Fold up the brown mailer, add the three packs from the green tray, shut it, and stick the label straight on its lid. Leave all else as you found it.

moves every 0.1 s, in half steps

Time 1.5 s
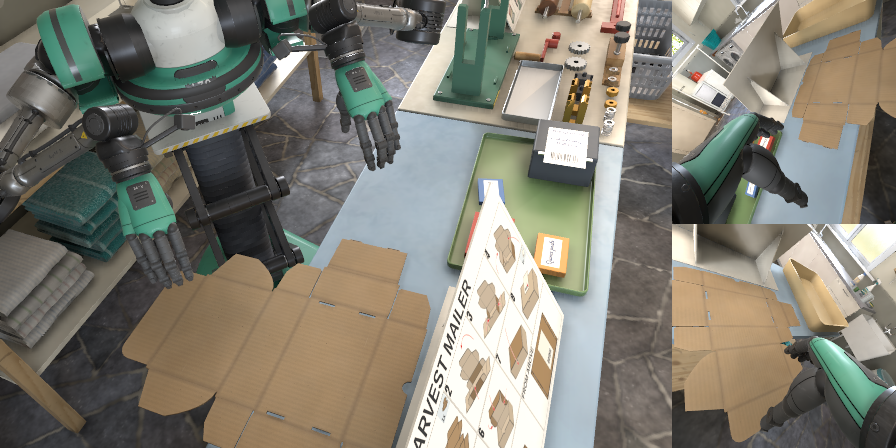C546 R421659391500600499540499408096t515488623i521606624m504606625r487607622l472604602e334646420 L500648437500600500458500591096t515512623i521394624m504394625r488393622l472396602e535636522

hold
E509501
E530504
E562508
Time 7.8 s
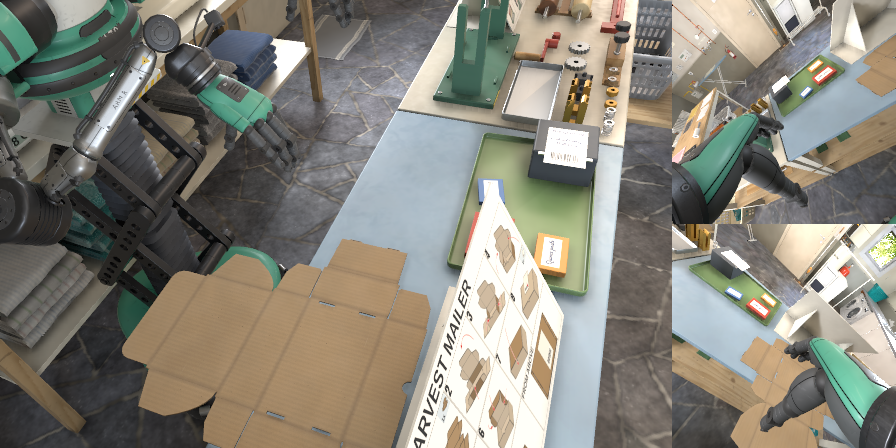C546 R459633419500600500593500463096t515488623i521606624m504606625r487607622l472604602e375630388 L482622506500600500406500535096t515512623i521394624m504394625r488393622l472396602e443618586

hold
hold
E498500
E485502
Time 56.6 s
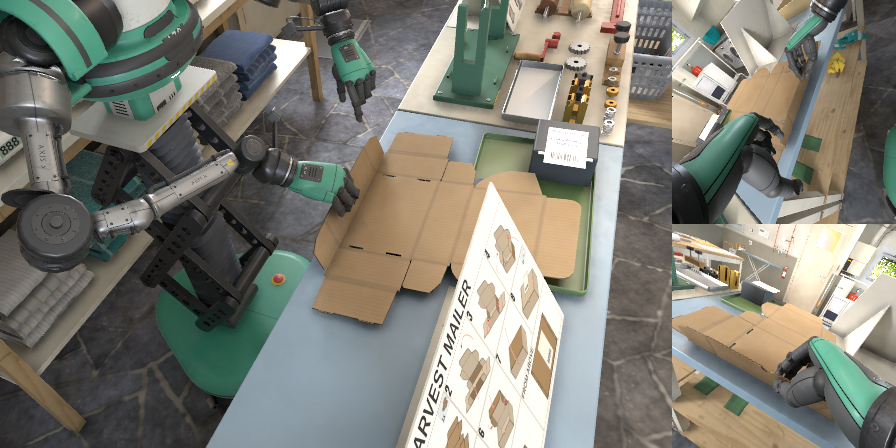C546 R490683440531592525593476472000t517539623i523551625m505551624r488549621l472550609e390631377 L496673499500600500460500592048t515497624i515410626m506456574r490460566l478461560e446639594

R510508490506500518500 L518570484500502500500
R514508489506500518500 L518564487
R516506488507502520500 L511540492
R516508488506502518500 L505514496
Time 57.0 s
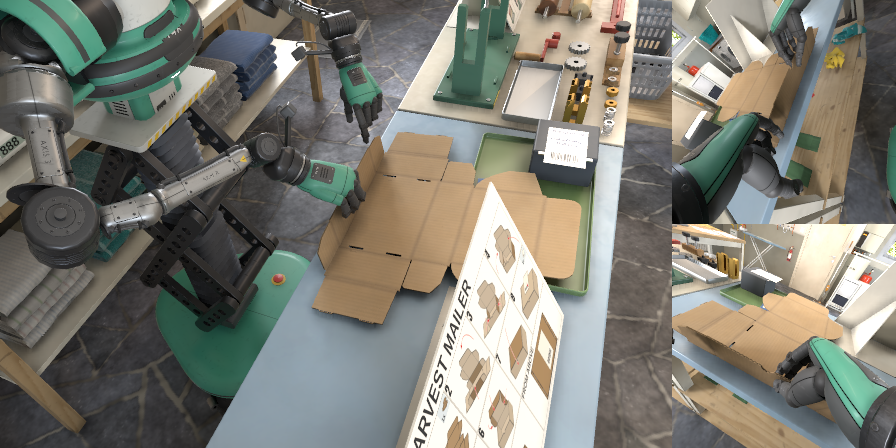C546 R493682439519593530595489471000t517539623i523551625m505550624r488549621l472550609e394628377 L499684497500600500461500592048t515497624i515410626m506456574r490460566l478461560e445643590

R511508492
R505508494499500506500
Rt501529485
R499510496
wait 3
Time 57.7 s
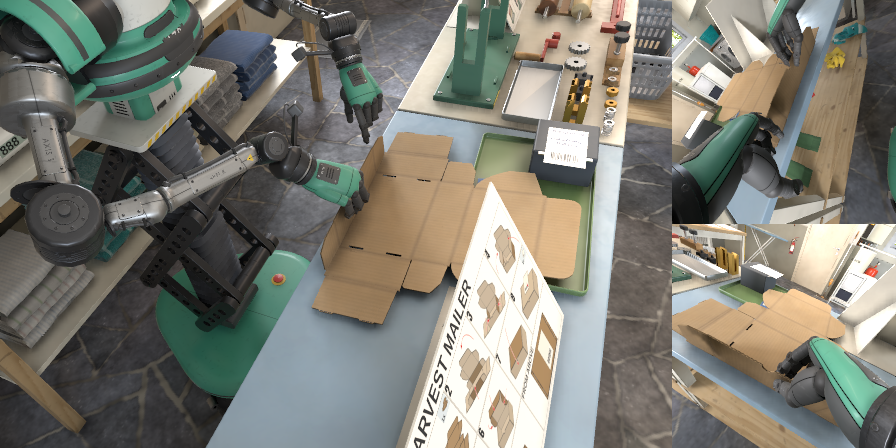C546 R494682438516594530596493471000t517539623i523551625m505550624r488549621l472550609e396627377 L499684497500600500461500592048t515497624i515410626m506456574r490460566l478461560e445643590

L502500496
hold
hold
hold
L524496495500496500500
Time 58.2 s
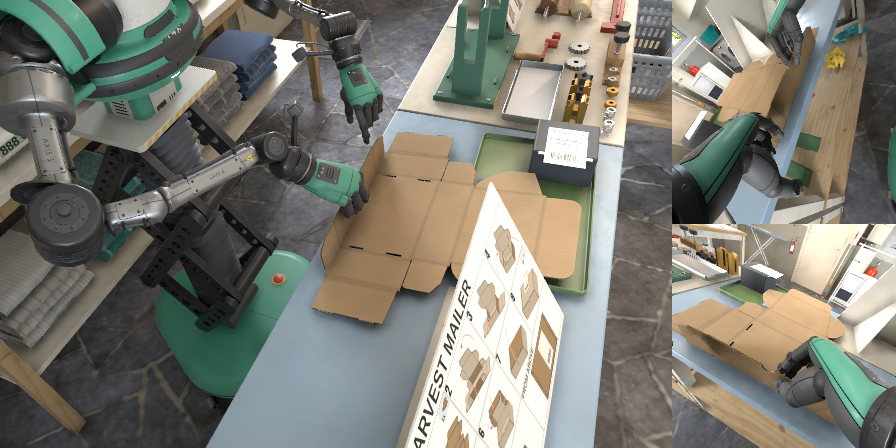C546 R494682438516594530596493471000t517539623i523551625m505550624r488549621l472550609e396627377 L499684497500600500461500592048t515497624i515410626m506456574r490460566l478461560e445644590

Rt500529486m500492496 L544494489500492500500
L544494485500492500500
L534496482500492500500
L530496477500492500500
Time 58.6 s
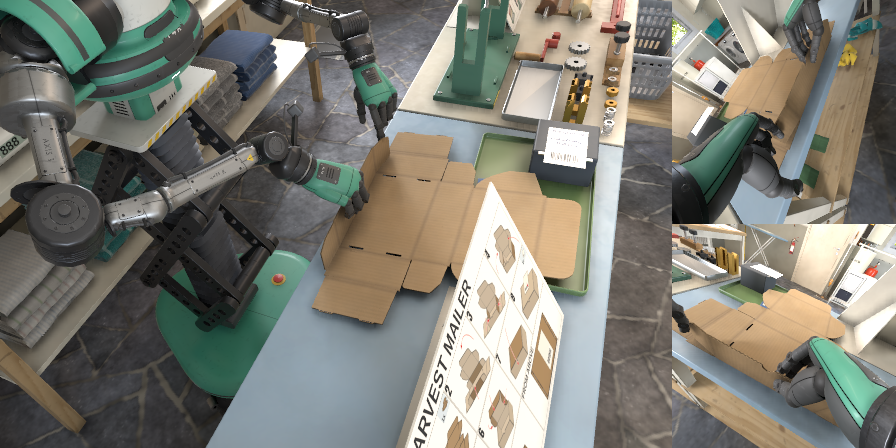C546 R494682438516594530596493471000t517539623i523551625m504550624r488549621l472550609e396627377 L507683494500600500455500590048t515497624i515411626m506456574r490460566l478461560e450646584

L528496471500490500500i500499500
L526496465500490500500
L521496459500490500500i500498499
L512496453500488500500
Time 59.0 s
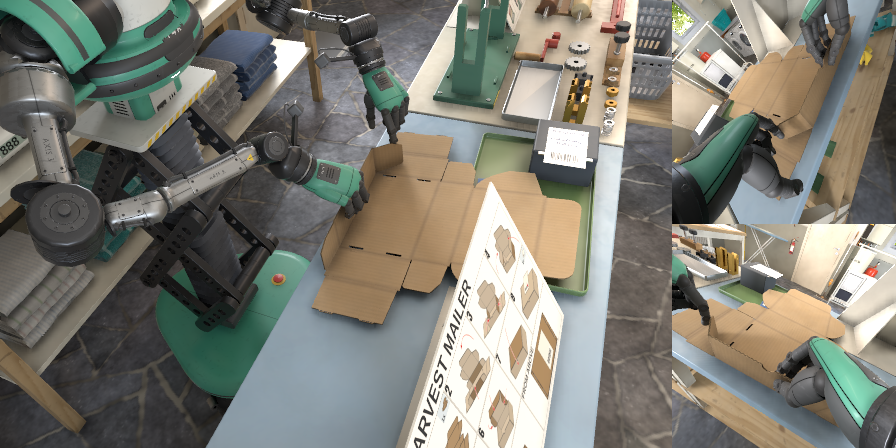C546 R494682438516594530596493471000t517539623i523551625m504550624r488549621l472550609e396627377 L512682488500600500450500587048t515497624i515411626m506456574r490460566l478461560e454650576

L503496450500488500500i499497499
L495496451499490498500
L488498454500490500500
L479498456500488500500i500498500
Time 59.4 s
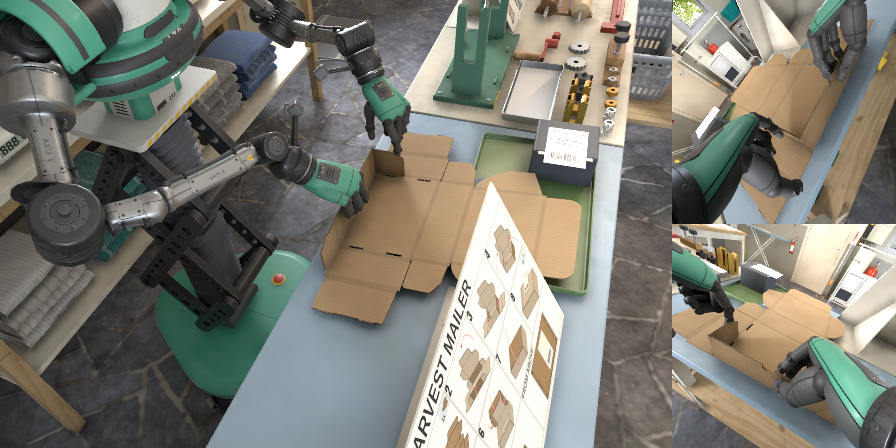C546 R494682438516594530596493471000t517539623i523551625m504550624r488549621l472550609e396627377 L512681477500600500442500581049t515497624i514410625m506456574r490460566l478461560e456653567

L473498461502488499500
L467500467500492500500
L465500474500494500500i501499500
Rt499529486i496481491m500492495r501494497 L467500483500496500500i501500501
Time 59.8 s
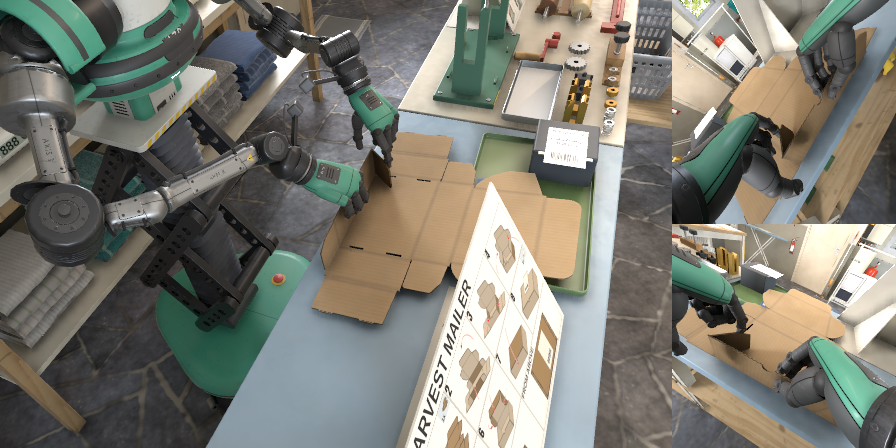C546 R494682438516594530596493471000t517539623i523551625m504550624r488549621l472550609e396627377 L505681470500600500436500577049t515497624i514408625m506456574r490460566l478461560e454657562

L470502490
L475502494i501501501
Rm502491495 L480502497i501502500
L486500498
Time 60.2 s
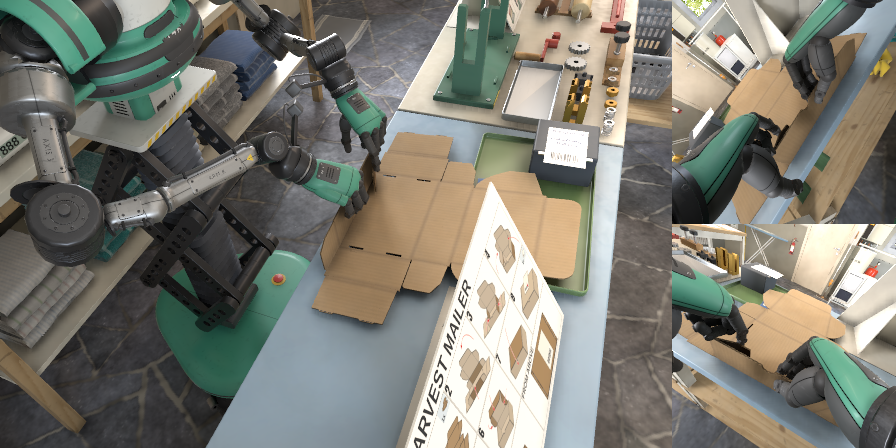C546 R494682439516594530596492472000t517538623i522551625m503550623r488548621l472550609e396627377 L499682469500600500436500576049t515497624i515408626m506456574r490460566l478461560e451658562

L492500499i501502500
L502494499
L509488498
Rm500492496 L516474501
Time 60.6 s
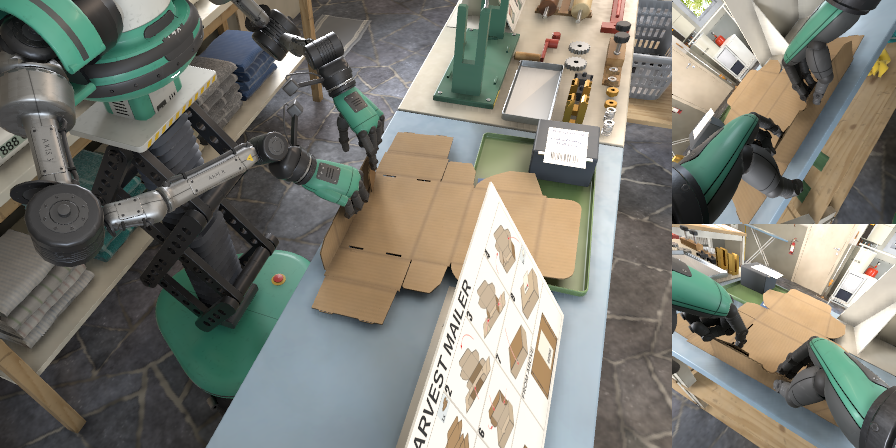C546 R493682439516594530596492472000t517538623i522551625m505550623r488548621l472550609e396627377 L499681469500600500436500577049t515497624i516409626m506456574r490460566l478461560e452658562

L521462501
L524450505
Rt499529486m501491495 L523446507
L516464505i499500500
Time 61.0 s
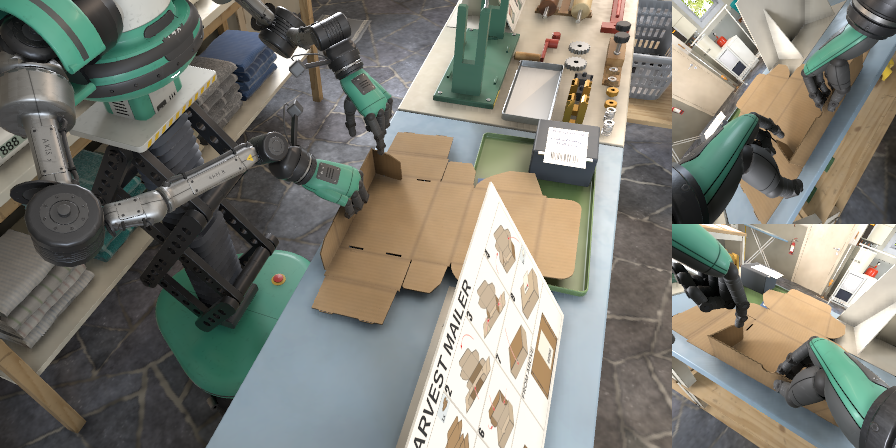C546 R494682439516594530596492472000t517538623i522551625m504550624r488548621l472550609e396627377 L503670470500600500436500577048t515497624i516410626m506456574r490460566l478461560e457655560

L506488501
hold
hold
L502500499
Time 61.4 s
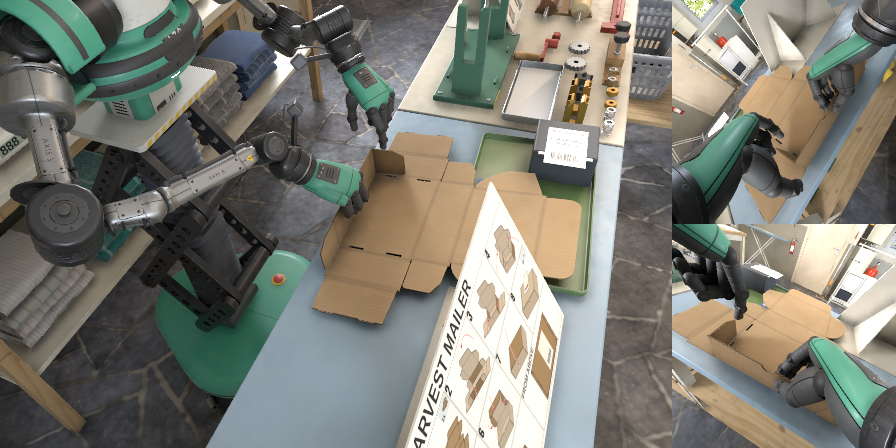C546 R494682439516594530596492472000t517538623i522551625m505550624r488548621l472550609e396627377 L504668470500600500436500577048t515497624i515410626m506456574r490460566l478461560e458655560

hold
L509502498499502498500t500499499i500501497
L544510499491508494500t500495494i500507489
L584520502483516490500t501489486i501511482
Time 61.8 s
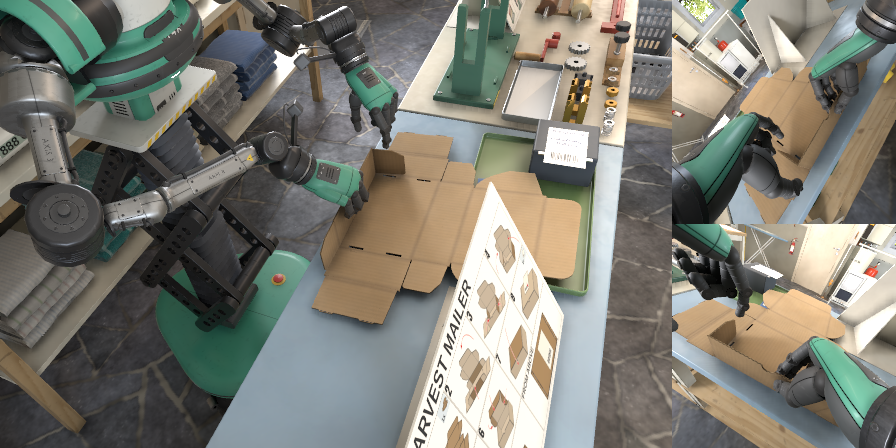C546 R493682439517594530596492472000t517538623i522551625m505550624r488548621l472550609e396627377 L508669470502600497438503578044t515494623i515414622m506456574r490460566l478461560e458654561

L602526503479520489500t500489484i501510486
L607526502478520487500t501491488i501503493
L607524502476518485500t500497494i500503498
R499508496 L607526502476518485500t500498498
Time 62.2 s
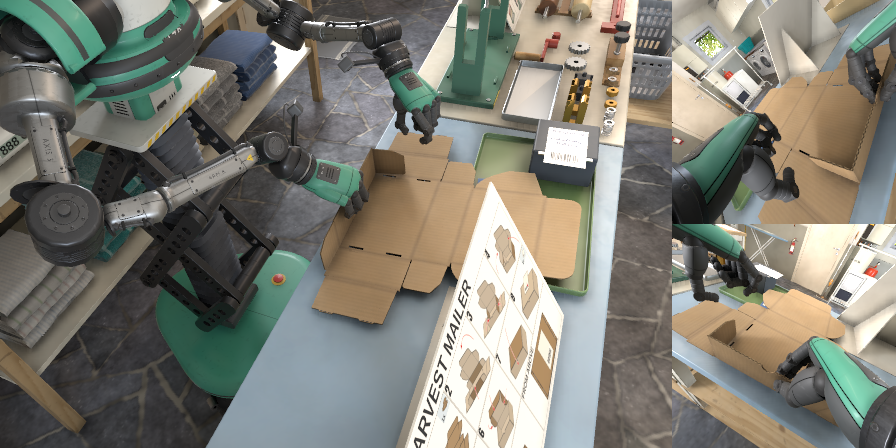C546 R494682439516594530596492472000t517538623i522550625m505550624r488548621l472550609e396627377 L530675470508598480451521585028t516482607i516423608m506456574r490460566l478461560e462652561

R499498496 L608526503476520485500i501505499l501499499
R501486494 L608526503476520485500t500499500i500501500l501500500e534486449
R500466497 L601530501478518487500
R500452500 L584538499482514489500
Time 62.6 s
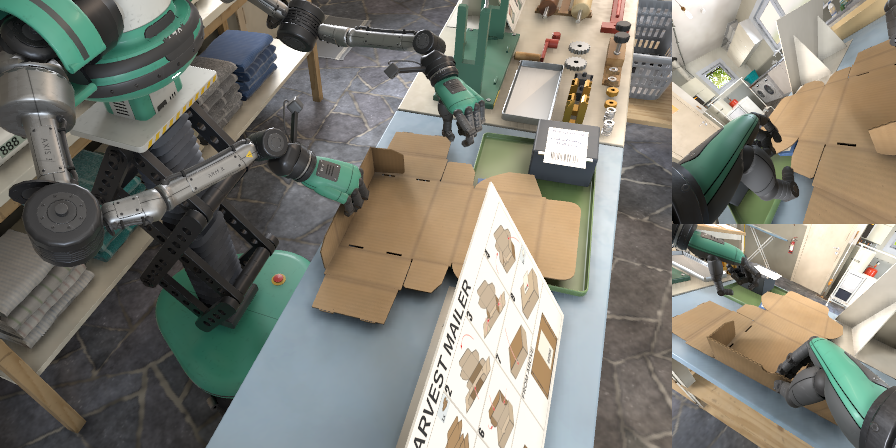C546 R494679438516594530596493471000t516538623i522550625m505550624r488548621l472550609e396626376 L553680469512592462468540586025t516481606i516426607m506456574r490460566l479461560e469648551

R500448500e506476491 L549546495488508491500
R500452500e506476491 L516548491
R498470501 L500532493
L499510496
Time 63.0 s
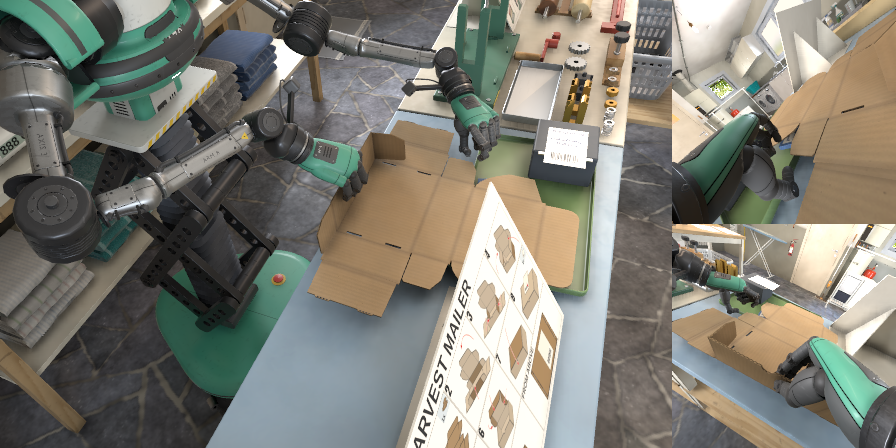C546 R493670438516594530596493471000t516538623i522550625m505550624r488548621l472550609e397622374 L559689467514589457472545585025t516481606i516425607m506456574r490460566l479461560e473646542

hold
hold
hold
hold
L498500501
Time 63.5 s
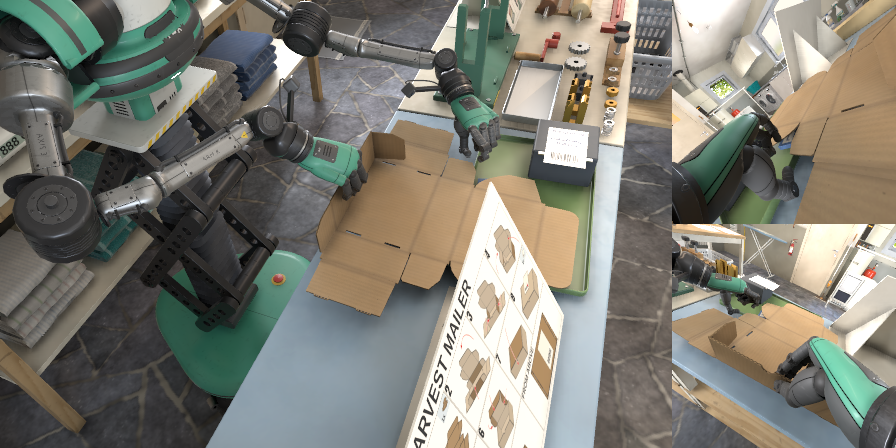C546 R493669438516594530596493471000t516538623i522550625m505550624r488548621l472550609e397622374 L559689467514589457472545585025t516481606i516425607m506456574r490460566l479461560e473646542

hold
L500500503
hold
hold
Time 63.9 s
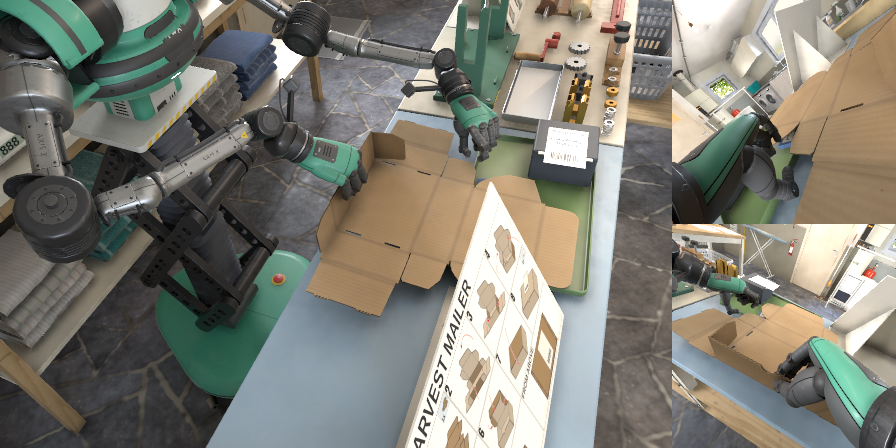C546 R493669438516594530596493471000t516538623i522550625m505550624r488548621l472550609e397622374 L559689468514589457472545585025t516481606i516425607m506456574r490460566l479461560e472646542

hold
L494498485
L488498471
L486500468
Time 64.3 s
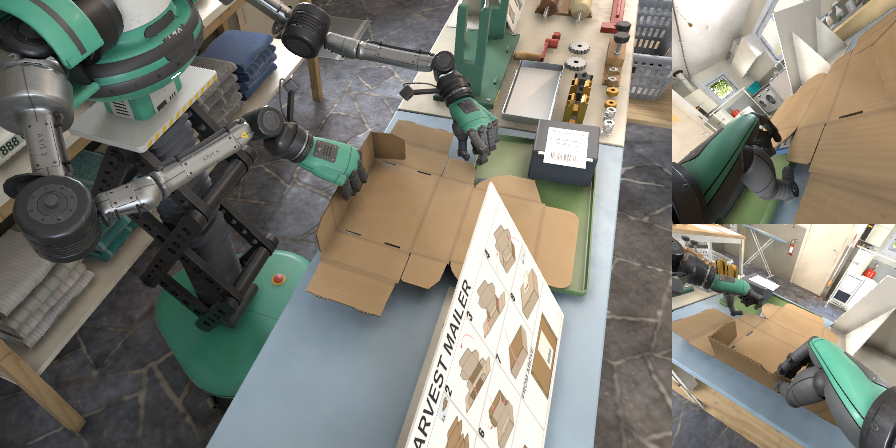C546 R493669438516594530596493471000t516538623i522550625m505550624r488548621l472550609e397622374 L558689464514589457472545585025t516481606i516425607m506456574r490460566l479461560e472646541

R499502498 L488500474
R500520500 L494496485
R500540500 L498492494
R498550501 L498484497
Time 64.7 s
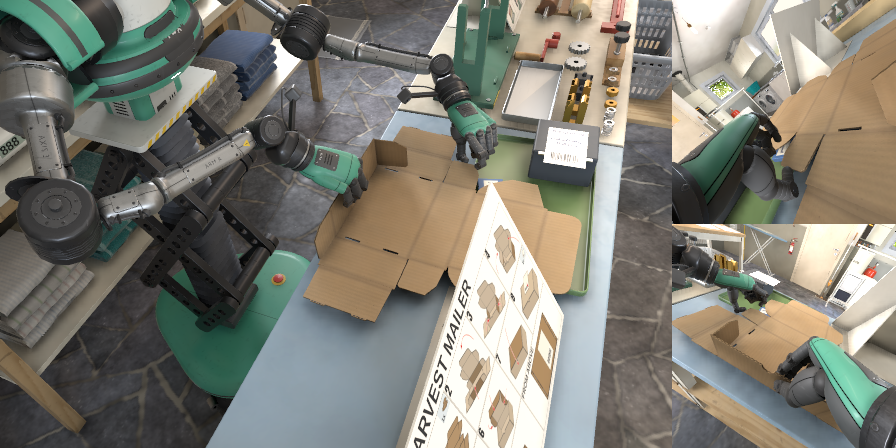C546 R493675438516594530596493471000t516538623i522551625m505549624r488547621l472550609e397624375 L557688461515589457472545585025t515481606i516425607m506456574r490460566l479461560e472647540

R498550501 L495476494t501500500
R498542501 L494472485506496501500
R500530500 L493470478511490502500t502500500
R500522500 L491470472514486499500
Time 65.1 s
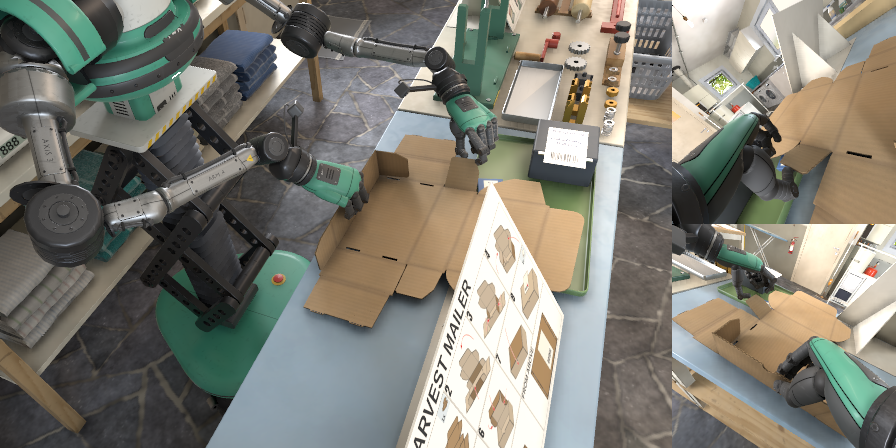C546 R494682438517594530595492471000t516538623i522551625m505549623r488546620l472550609e396627377 L555682458516592463468540586026t516482606i516425607m506456574r490460566l479461560e472646542

R498526501m500492494r500498499 L489474466514484499500
L489482458516484501500t502499500
R500526500t503532484i497483491m499495498r500499500 L489490453516482501500
L490500450517482500500
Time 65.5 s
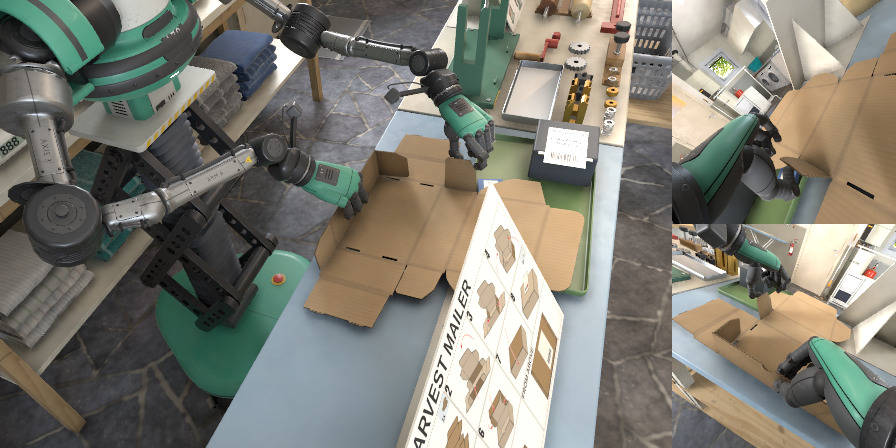C546 R493682438517594530595492471000t517538623i522551625m504549623r488547620l472550609e396628377 L552679450520595477457530585025t517481606i516425607m506456574r490460566l479461560e472646539

L489508453516484501500
L489514456512486499500
L489522458507490500500
L489528463
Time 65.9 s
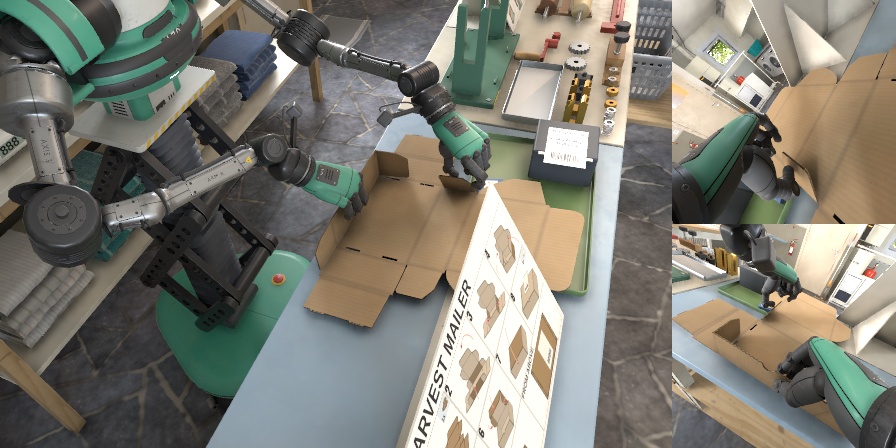C546 R493682438517594530595492471000t518539623i523551625m503549623r488547621l472550609e396628377 L549682441522597486449523583025t517481606i516425607m506456574r490460566l479461560e472646531

L493532470t499500500
L495532481
L498530487
L499532488
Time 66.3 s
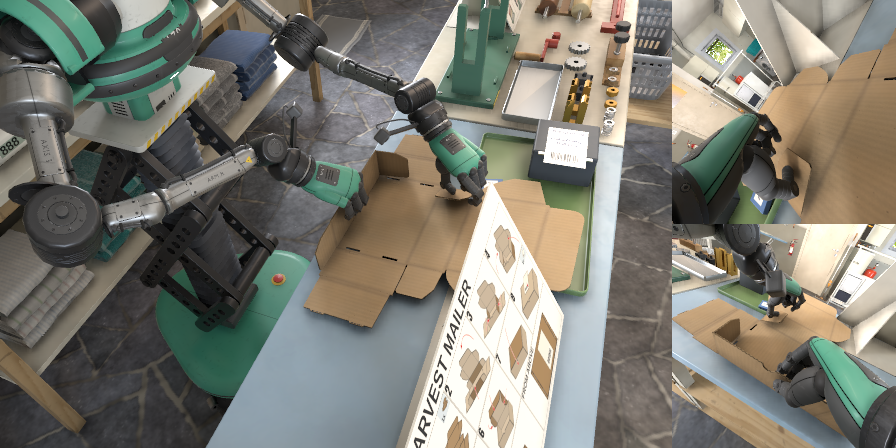C546 R494682438517594530595492471000t518538623i523551625m503549623r488547621l472550609e396628377 L548687437522597486449523583025t516481606i516425607m506456574r490460566l479461560e470646527

L500530490
L503494498
R498524501 L506454505t500501501
R498516501 L508432511
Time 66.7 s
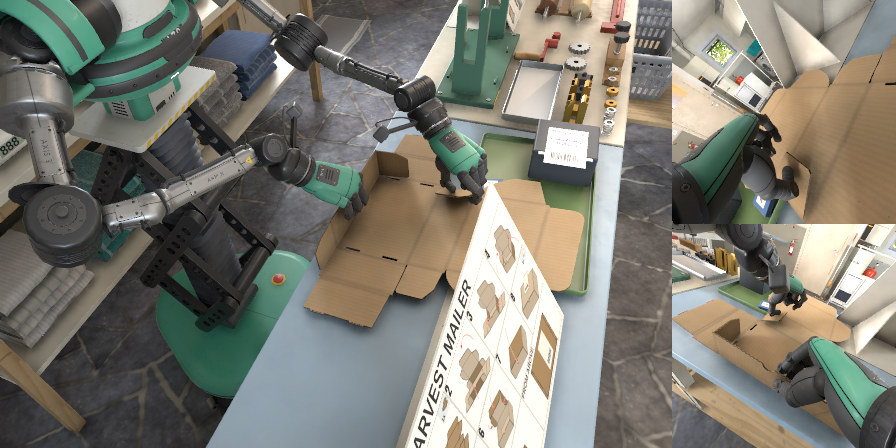C546 R493682438517594530595492471000t518539623i523551625m503549623r488547621l472550609e396628377 L547685436522597486449523583025t516481606i516425607m506456574r490460566l479461560e470646527

R500510503 L510432517e522484526
R501510502 L515436529e525480533
L519442538
L513464528t500500499
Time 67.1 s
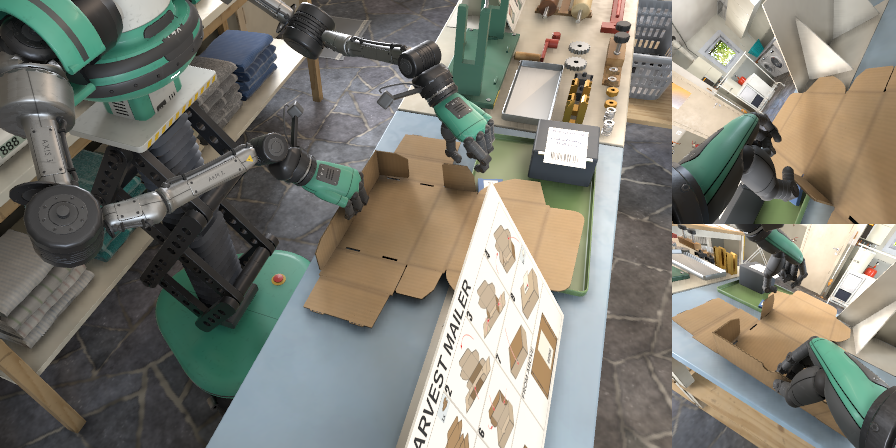C546 R494682438517594530595492471000t518539623i523551625m503549624r488547621l472550609e396627377 L551670443522597486449524583026t516481607i516425607m506456574r490460566l479461560e475643533

hold
hold
hold
hold
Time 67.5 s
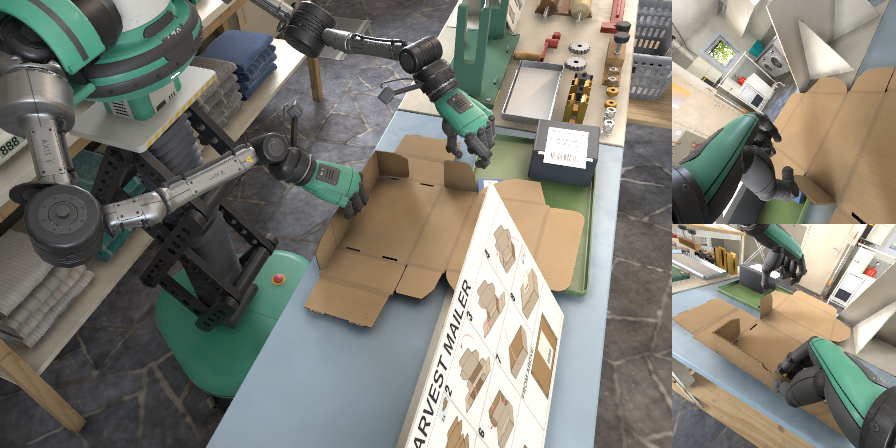C546 R493682438517594530595492471000t518539623i523551625m503549624r488547621l472550609e396627377 L551670444522597486449523583026t516481606i516425607m506456574r490460566l479461560e475642534

hold
L503502500
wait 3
L480510533498498494500t499504502i499495501
L456518568497496490500
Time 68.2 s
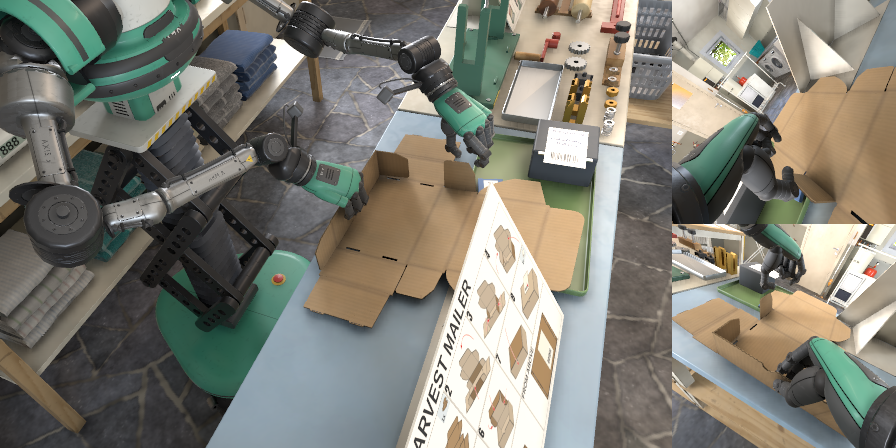C546 R494682438517594530595492471000t518539623i523551625m503549624r488547621l472550609e396627377 L549670446524596486449525583027t516482606i516424608m506456574r490460566l479461560e474644538

L446522584496496488500
L446520584496496488500i500499501
L446522581496496488500
L446524581496496488500
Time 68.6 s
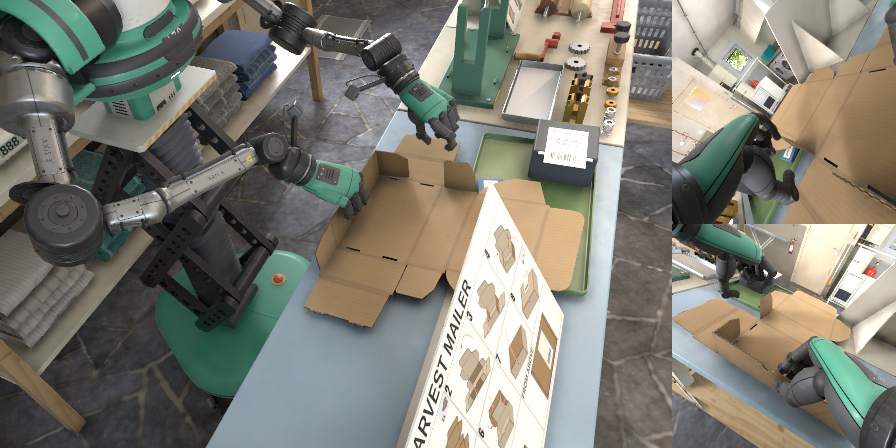C546 R493682438517594530595492471000t518539623i523551625m503549624r488547621l472550609e396627377 L539674462533593484449532580032t515485608i516420609m506456574r490460566l479461560e461653559

L446524581496496488500
R498508501 L446522581496494488500
R498498501 L446522581497494490500
R500486500501500502500e504488495 L448522580497496490500
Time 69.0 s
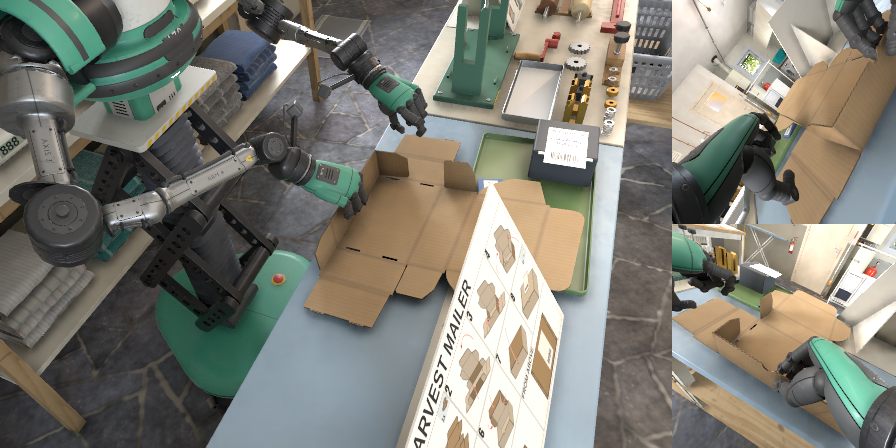C546 R493682438516594530595493471000t518539623i523551625m503550624r488548621l472550609e396627377 L526679482543589482450540577032t515485608i516421609m506456574r490460566l479461560e445653578

R503472500503500500500t502530484m502494496r501496498 L457526575496494488500
R500462500503500498500 L470532566496492488500
R499458498503500498500 L498538537496490495500
R499458498504500499500 L524538509497490500500
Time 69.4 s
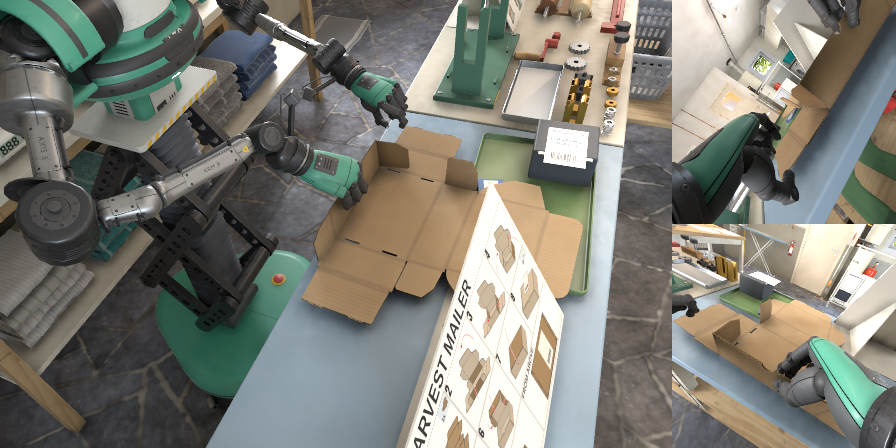C546 R493675438517593532595492471000t518539623i523552625m505550624r488547621l472550609e396624375 L521685495550585482449546572032t515485608i516421609m506456574r490460566l479461560e430652586

R502474499 L524526499
L510510500500498500500
hold
hold
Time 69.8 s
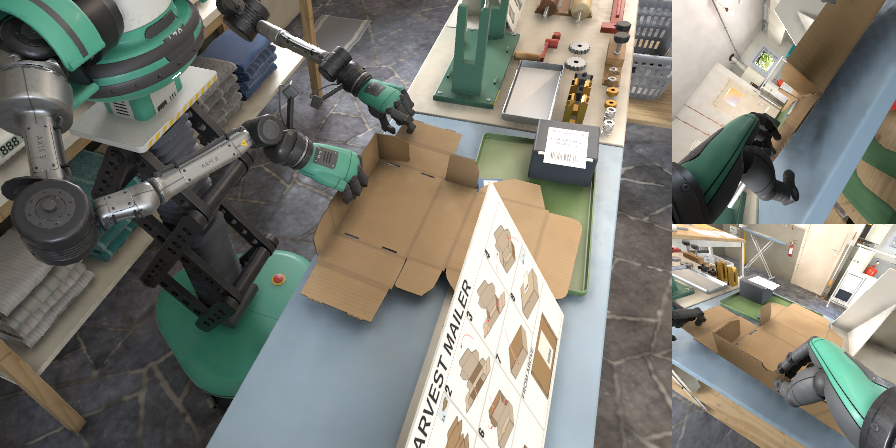C546 R494671438517593533595493471000t518539623i523552625m505550624r488547621l472550609e395623374 L524689495550585482447547571032t515485608i516421609m506456574r490460566l479461560e430654583

hold
hold
L499500498
hold
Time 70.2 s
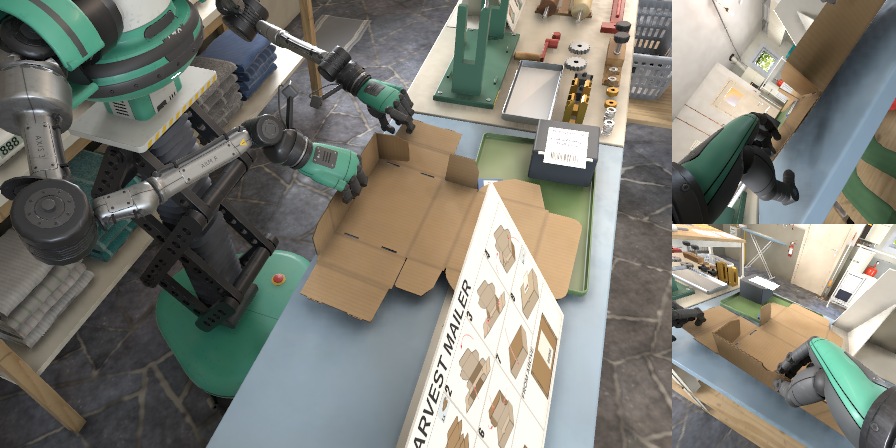C546 R493671438517593533595493471000t518539623i523552625m505550624r488547621l472550609e395623374 L524689494551584482447547571032t515485608i516421609m506456574r490460566l479461560e430654583

L498498501
L498498501
hold
hold
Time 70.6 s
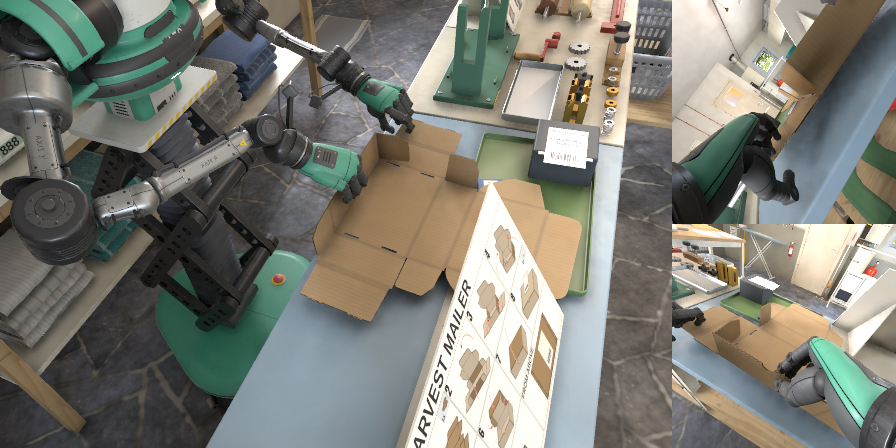C546 R493671438517593533595493471000t518539623i523552625m505550624r488547621l472550609e395623374 L524689495550585482447547571032t515485608i516421609m506456574r490460566l479461560e430654583

L517500492
L531500484
L535500483
L531500484
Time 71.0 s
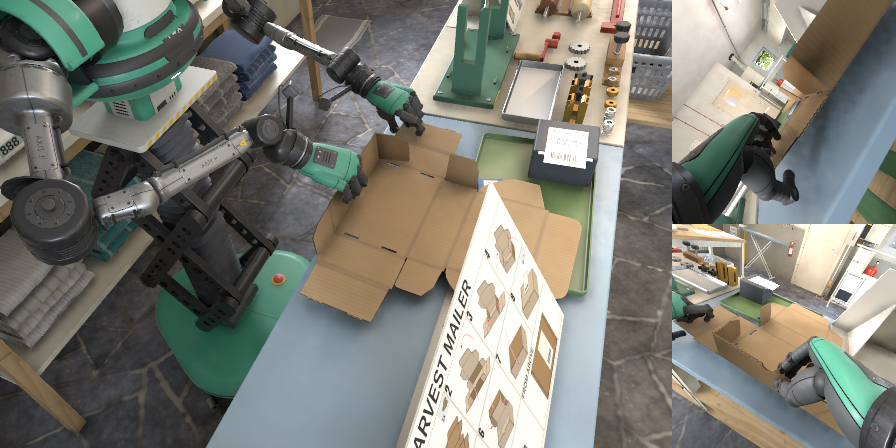C546 R493671438517593533595493471000t518539623i523552625m505550624r488547621l472550609e395623374 L530689492550585483447546571032t515485608i516421609m506456574r490460566l479461560e435655581

L520496490
R500502500t503530485m499493496 L506492495499500498500
R500518500 L496480498497504490500
R498536501497500502500 L488466497498508484500
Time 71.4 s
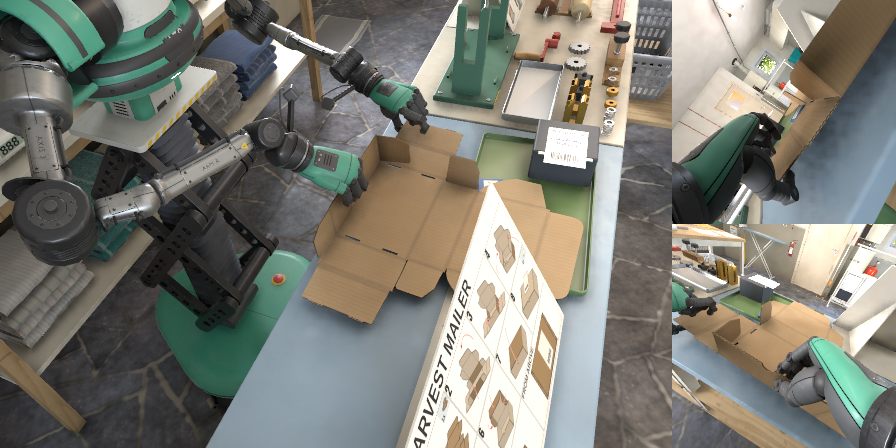C546 R494674438517593533595493471000t518539623i523552625m503550624r488547621l472550609e395624375 L531686490554582481450550571032t515485608i516421609m506456574r490460566l479461560e437655580

R498542501 L483456490502512489500
R500538500496500501500m501495497 L482448483505514494500t501500500
R500534500 L479446473509518498500
R500530500e505506504 L476444465512520499500
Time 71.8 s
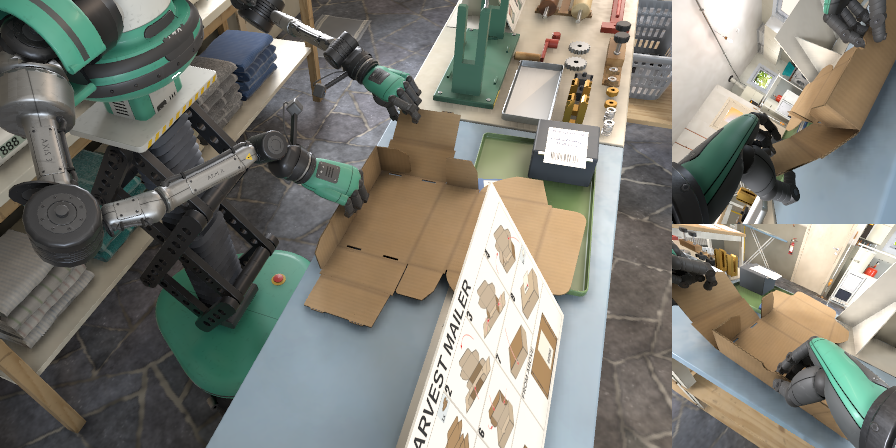C546 R494681438517594531595492471000t518539623i523552625m504550624r488547621l472550609e396627377 L527676487556580478460549577032t516486608i516421609m506456574r490460566l479461560e441650584

R499520498 L471448459512520499500
L469454453510520500500
L467458447510520500500
L468466444511518502500
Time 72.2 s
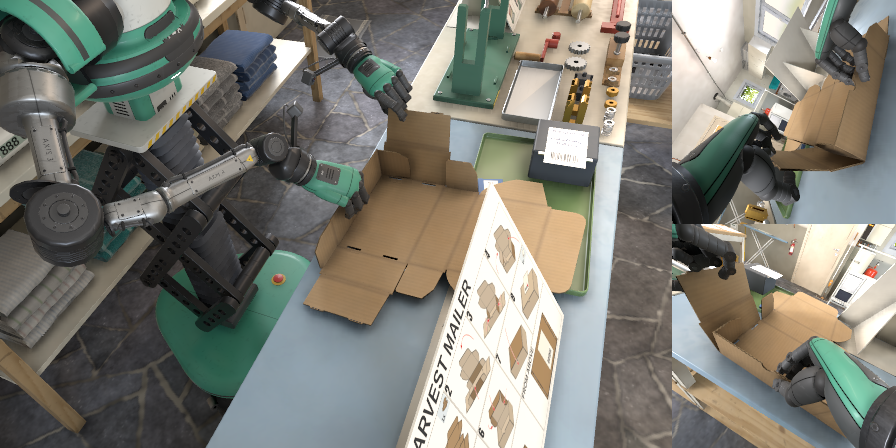C546 R494682438517594531596492471000t519539623i523552625m504549623r488547620l472550609e396627376 L521666477553581477473542586032t516486608i516421609m506456574r490460566l479461560e452645584

L469476443510516503500
L469482443508514501500
L472488446t499500500
L476494455500504500500
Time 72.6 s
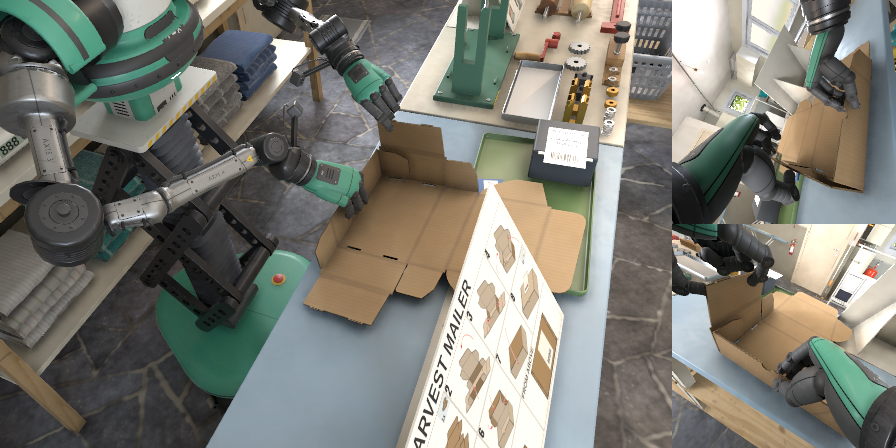C546 R494682438517594531596492471000t519539623i523552625m504549623r488547620l472550609e396627376 L514661465551583477481537591032t516486608i516421609m506456574r490460566l479461560e458648576

R498510497500502503500 L473500481
L466502505
L462504516
L466504515t501500500
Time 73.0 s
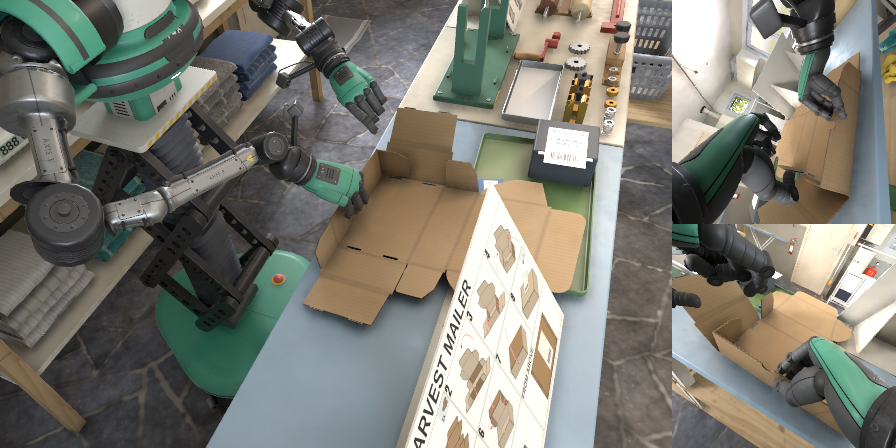C546 R494682438517594530595492471000t519539623i523552625m504550623r488547620l472550609e397627377 L506662464550583476481537591032t515486608i516421609m506456574r490460566l479461560e455649576

L482502509
hold
hold
Rt501530484r500498499
hold
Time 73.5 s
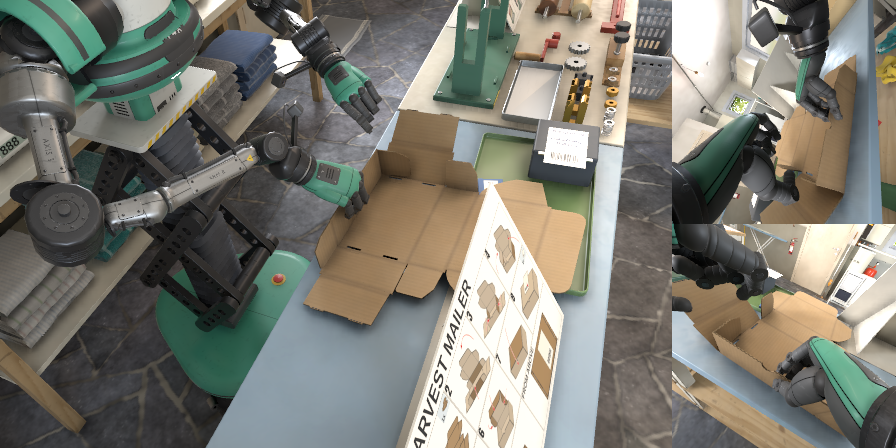C546 R494682438517594530595492471000t519539623i523552625m504550623r488547620l472550609e397627377 L504662465550583476481537591032t515486608i516421609m506456574r490460566l479461560e453649578

hold
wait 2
R498506497t500516494i498491496m500497499r500499499 L504498502501492512500t499504506i499495507
R498504497t500499500i500499500m500499500r500499500 L506494505503484523500
R498500497i500501500m500501500r500501500l500501500 L506492505502480526500
